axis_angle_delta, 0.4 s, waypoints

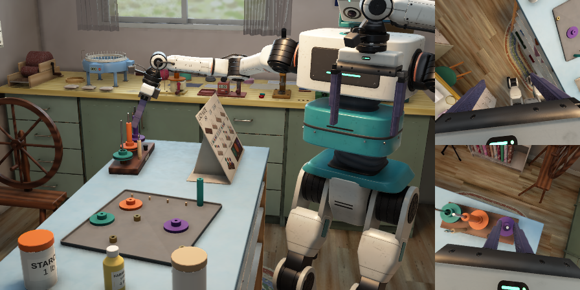R 152 -818 870, 23 -29 -93, -80 -60 -1, 32. L 410 161 1101, 0 0 -100, 0 -100 0, 128. Base. Camera 1489 536 1419, -77 -55 -32, -59 81 1

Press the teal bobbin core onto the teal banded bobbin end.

right position: 0.5 0.6 7.0; rotation: -0.06 -0.11 0.99 1.3
left position: 0.0 0.0 0.0
base: 0.0 0.0 0.0
